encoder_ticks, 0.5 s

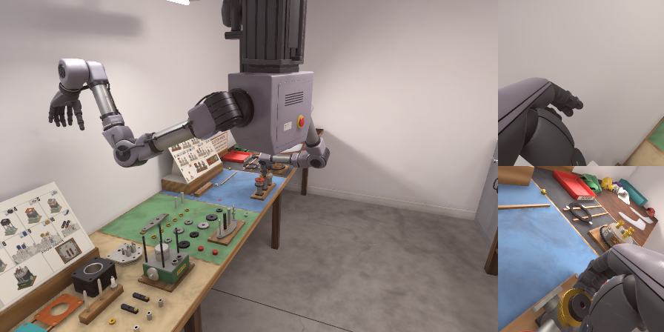R joints -17 29 101 -6 -66 70, 365 -500 927, 0 1 -100, 58 -81 -1, 41, tips 13 17 125, 23 73 125, 5 72 125, -12 42 56, -28 40 51. L joints 56 27 96 27 -114 3, 592 424 1370, 0 0 -100, -100 0 0, 96, tips 15 12 123, 26 -105 124, 5 -106 125, -16 -106 122, -40 -102 103. Torso joints 789. Base. Camera -589 918 1618, 56 -75 -35, -80 -60 0
1851,2378,3200,1978,1297,2841,41,13,17,125,23,73,125,5,72,125,-12,42,56,-28,40,51,2688,2350,3135,2361,750,2079,96,15,12,123,26,-105,124,5,-106,125,-16,-106,122,-40,-102,103,789,0,0,2048

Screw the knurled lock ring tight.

2090,2254,3005,1868,877,3319,26,17,32,122,22,66,124,5,65,124,-12,42,57,-27,40,51,2690,2349,3133,2360,749,2078,96,15,12,123,26,-105,124,5,-106,125,-16,-106,122,-40,-102,103,789,0,0,2048
